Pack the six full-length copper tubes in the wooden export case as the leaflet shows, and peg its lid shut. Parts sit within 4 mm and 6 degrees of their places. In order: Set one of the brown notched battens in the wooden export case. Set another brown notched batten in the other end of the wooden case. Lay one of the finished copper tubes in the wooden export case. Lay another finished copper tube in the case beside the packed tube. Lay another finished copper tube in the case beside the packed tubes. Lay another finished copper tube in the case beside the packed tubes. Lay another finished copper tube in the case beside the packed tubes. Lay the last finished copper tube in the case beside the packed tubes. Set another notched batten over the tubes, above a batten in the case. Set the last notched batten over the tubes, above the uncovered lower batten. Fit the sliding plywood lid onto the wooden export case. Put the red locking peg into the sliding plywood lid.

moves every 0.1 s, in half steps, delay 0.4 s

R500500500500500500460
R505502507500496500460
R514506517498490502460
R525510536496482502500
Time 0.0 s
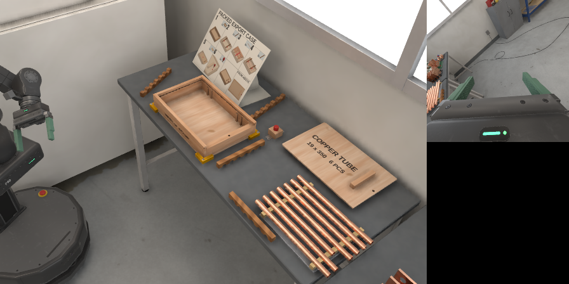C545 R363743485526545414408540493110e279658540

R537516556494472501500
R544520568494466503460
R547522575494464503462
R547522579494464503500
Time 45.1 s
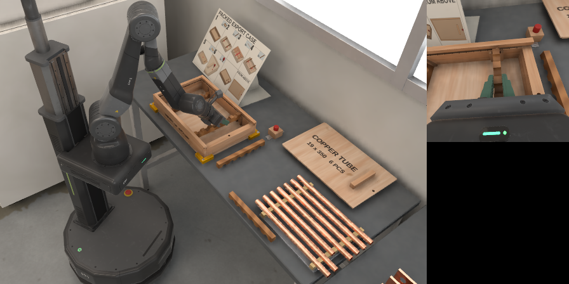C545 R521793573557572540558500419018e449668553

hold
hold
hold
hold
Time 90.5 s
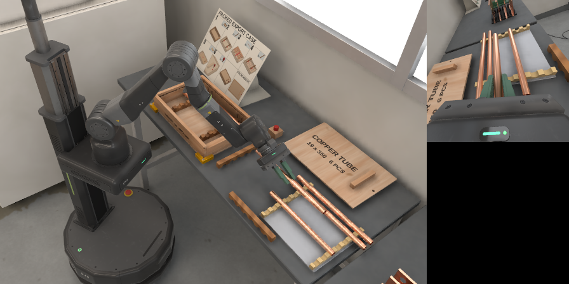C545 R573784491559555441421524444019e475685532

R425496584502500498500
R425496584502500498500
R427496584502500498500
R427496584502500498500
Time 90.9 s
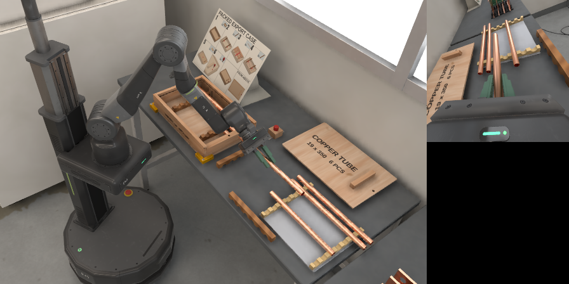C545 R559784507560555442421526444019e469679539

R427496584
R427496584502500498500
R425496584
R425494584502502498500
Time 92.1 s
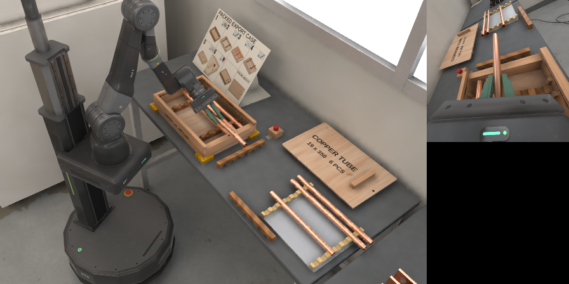C545 R510781565563554444423532445019e439669575

R469498534
R487500515
R496500504
hold
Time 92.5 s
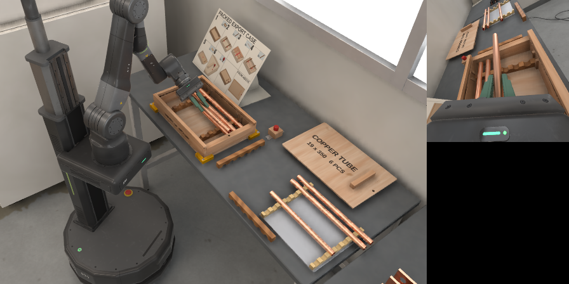C545 R498780580564554445424534445019e432669582

hold
hold
R500500498
R502500496
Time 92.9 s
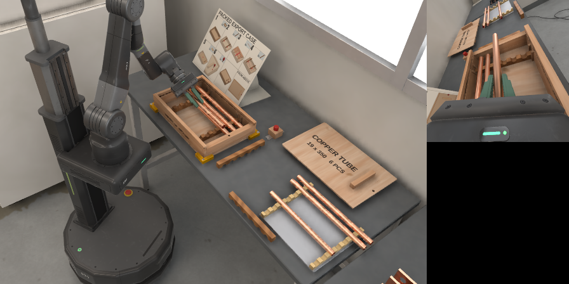C545 R494780585564554445424534445019e429669584

R502500496
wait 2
R498514498500502500500
R498530498
R498538500
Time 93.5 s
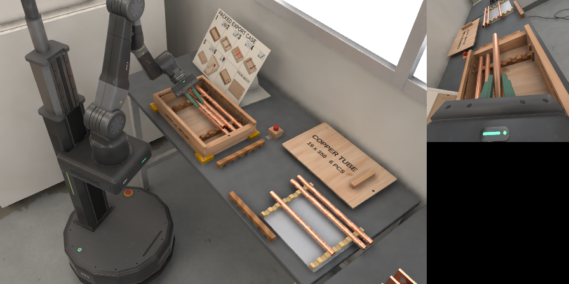C545 R494780585564554445424534445019e429669584

R496540502
R496544502
R498548498
R500540498
R500528498500500500510
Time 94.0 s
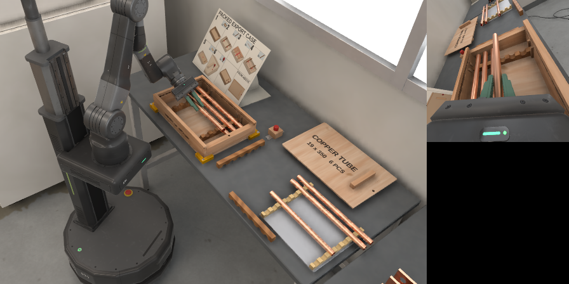C545 R494786585563554444423534446019e432672589

R500514498500500500507
hold
hold
hold
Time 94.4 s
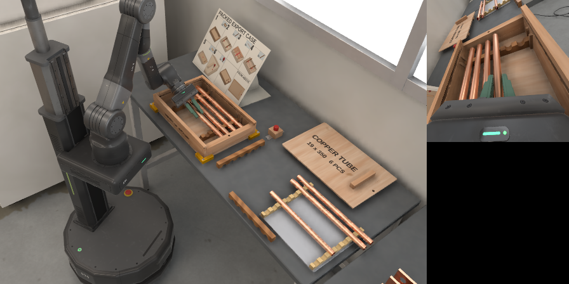C545 R494796585563554444423534446019e437678597

hold
hold
hold
R495484494
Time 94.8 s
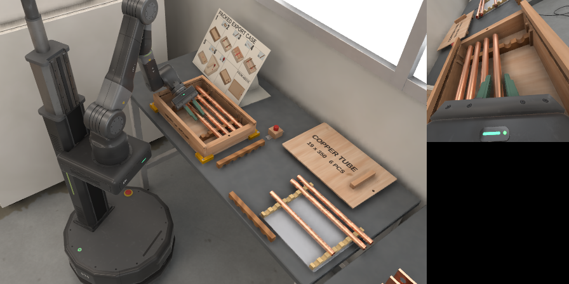C545 R494798585563554444423534446029e438679598

R493464489
R506442480
R525432468
R547444446
R564466427498500502500
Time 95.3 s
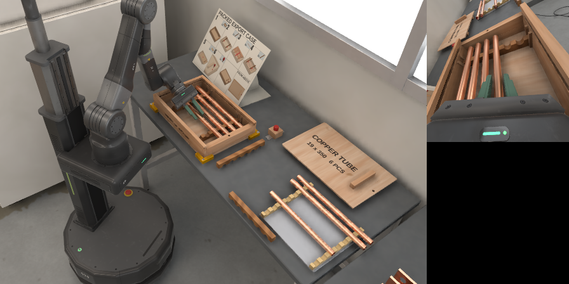C545 R493795584563554444423534446026e438678597

R573486420
R575496418498500502500
R575502418
R575504418500500502500
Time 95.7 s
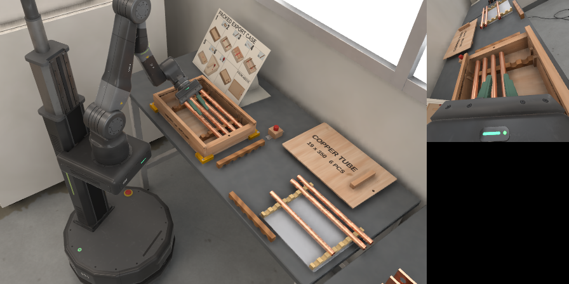C545 R500783576563554444423534446026e435670583

R575504418498498502500
R575504416
R575506418498500502500
R575506418
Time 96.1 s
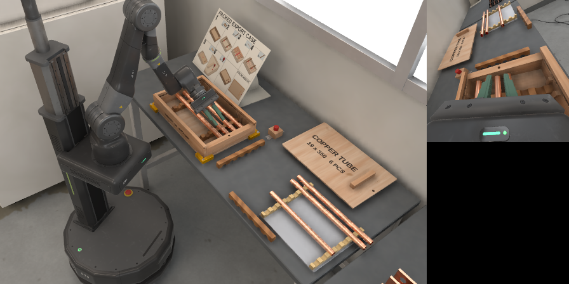C545 R517782558562555443422531446026e444669571

R577504418
R575504418500498502500
R575504420
R575504420498500502500
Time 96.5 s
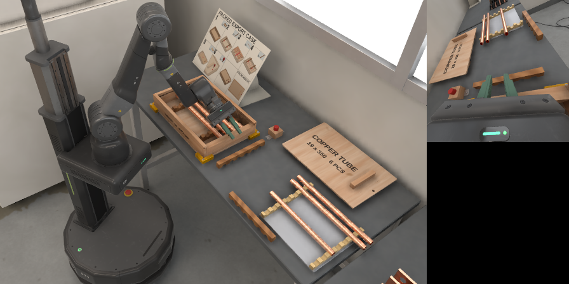C545 R535784538560555442421529445026e457673557

R575504418
R575506420498500502500
R575506420
R575506420
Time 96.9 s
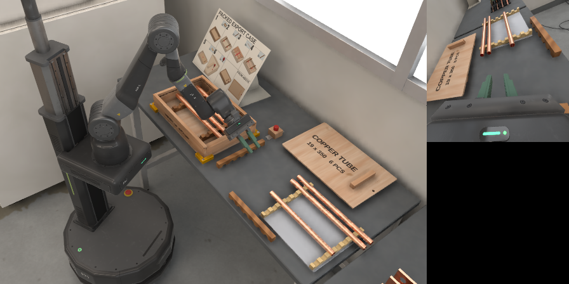C545 R550784522560556442421527445026e464676549

R575504420500498502500
R575504420498498502500
R575504420498500502500
R575504420
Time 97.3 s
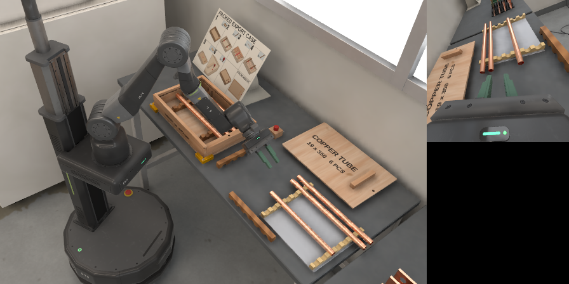C545 R566786504559556441421525445026e473682539

R577504420498500500500
R575504422498498502500
R572506426
R566504433
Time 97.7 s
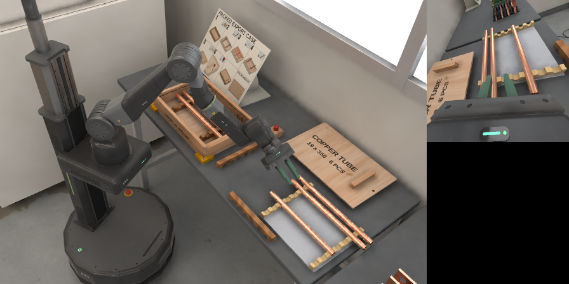C545 R583787486558556441420523444026e481691531

R548504450498500500500
R531502470
R515500489
hold
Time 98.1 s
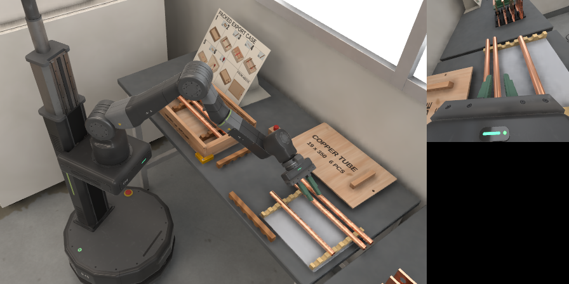C545 R600788468557557441420521443026e492706522

hold
hold
hold
R498498500
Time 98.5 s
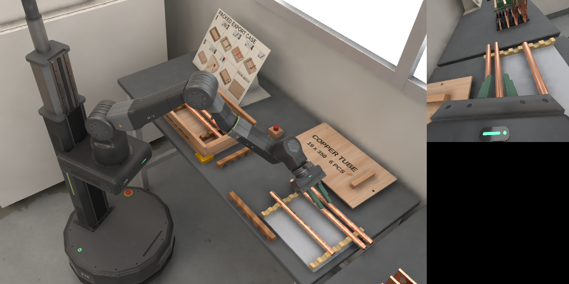C545 R604788463557556440420521443026e495711521

hold
R496496500
R496496502
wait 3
R502508498
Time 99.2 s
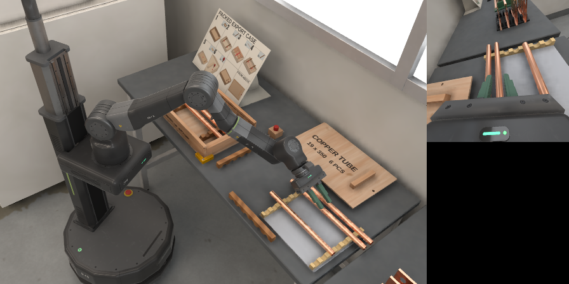C545 R604788463557556440420521443026e495711521

R504518496
R506526495
R508528495
R508530495
R508526495
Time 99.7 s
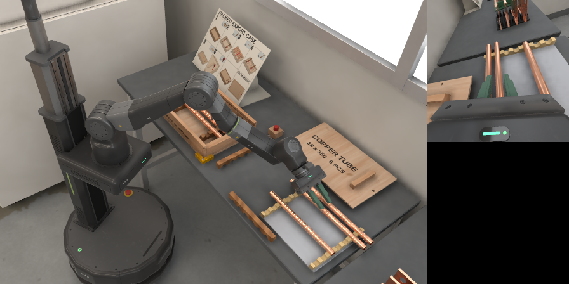C545 R605790463557556440420521443026e495711521

R506522497
R504514498
R500508498
hold
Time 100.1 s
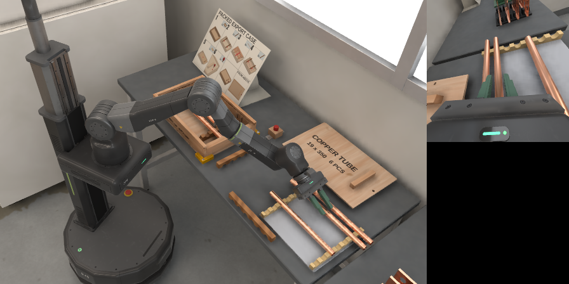C545 R607796462557556440420521443026e498717520

hold
R498498500500502500475
hold
hold
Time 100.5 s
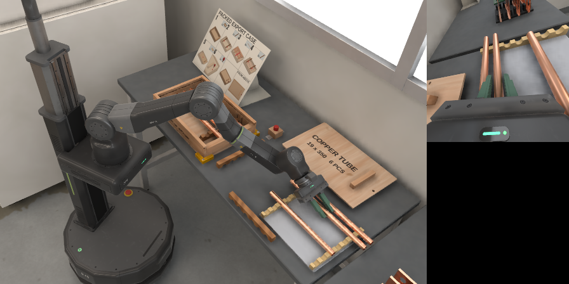C545 R608799462557556440420521443026e499720519

hold
hold
hold
R498480500
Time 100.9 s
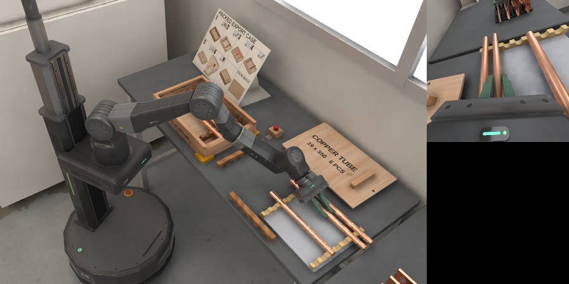C545 R608799462557556440420521444019e500721520

R494464503
R480446518498500500500
R461442535498500502500
R441450553
R428470564498500504500
R424484570
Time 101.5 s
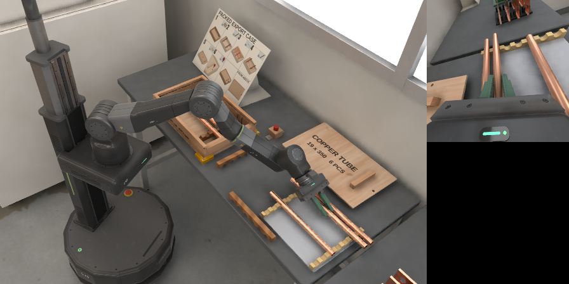C545 R608796462557556440420521444019e499718520

R422492572500500504500
R420494572500500504500
R420496574498500504500
R422496574498500504500
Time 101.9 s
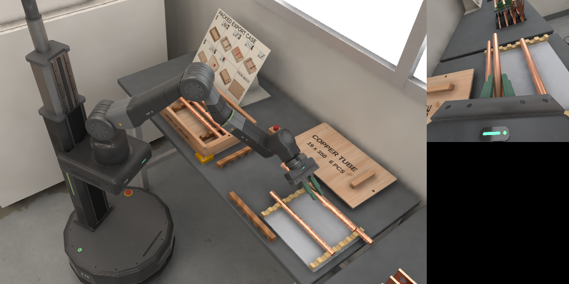C545 R597786473556556439420519443019e490703525

R422496572498500504500
R422496572498500504500
R422496572
R420496572498502504500
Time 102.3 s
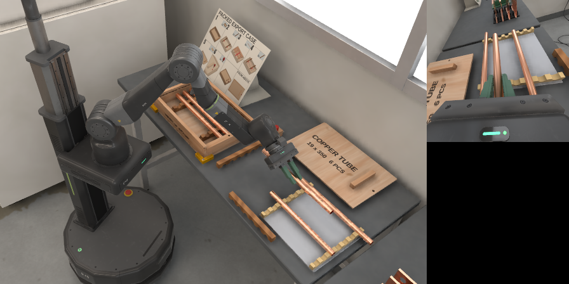C545 R581785489555557438420516443019e481691533

R420496572
R422496572498500504500
R422496572498500504500
R422496572498500504500
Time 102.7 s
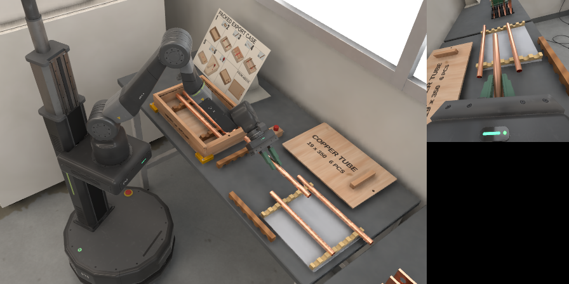C545 R564784505554557438419513442019e473682541

R422496574500500504500
R422496574500500504500
R420496572498500504500
R420496572498502504500
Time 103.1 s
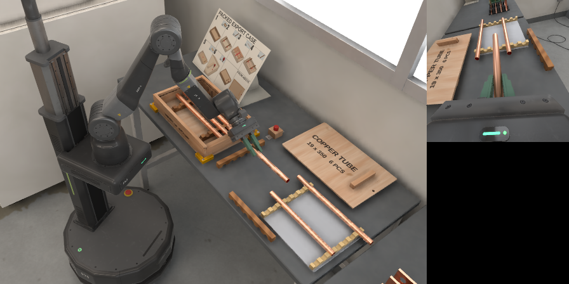C545 R547783520553557437419510442019e464676550

R422496572498502504500
R422496572498500504500
R422496572498500504500
R422496572498500504500
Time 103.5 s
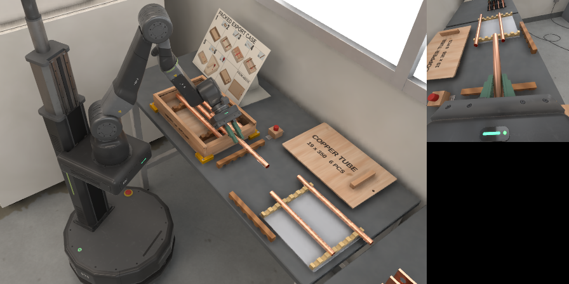C545 R531782537552557436419508442019e455672560

R422496572498500504500
R422496572498502504500
R424496572498502504500
R428496568498500504500
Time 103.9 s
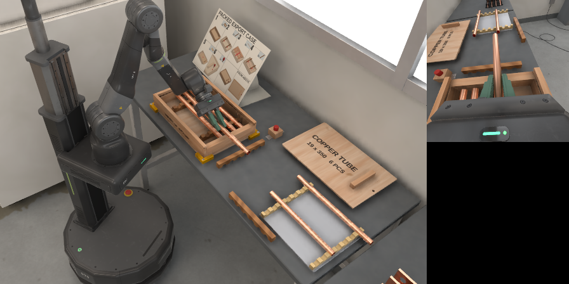C545 R514781553550557435419505442019e445669570

R435498561500500504500
R450498544500502504500
R470498526
R487500511
